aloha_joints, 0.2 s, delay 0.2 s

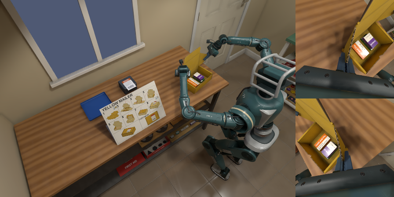R joints 120 39 -110 83 -57 61 -15, 575 -136 1006, 30 46 -83, 80 -59 -4, 2. L joints 95 42 -71 85 -82 81 -7, 570 154 1003, 31 -43 -85, -79 -62 3, 2. Torso joints 260. Base. Camera -67 1029 2095, 48 -38 -79, -67 -74 -5
[1.657, 0.729, -1.237, 1.477, -1.439, 1.414, -0.121, 0.02, 2.096, 0.685, -1.918, 1.446, -0.995, 1.064, -0.267, 0.02, 0.260, 0.000, 0.000, 0.000]

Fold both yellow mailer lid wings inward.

[1.705, 0.732, -1.292, 1.635, -1.603, 1.396, 0.319, 0.00, 2.222, 0.652, -2.035, 1.597, -1.151, 0.971, 0.211, 0.00, 0.260, 0.000, 0.000, 0.000]
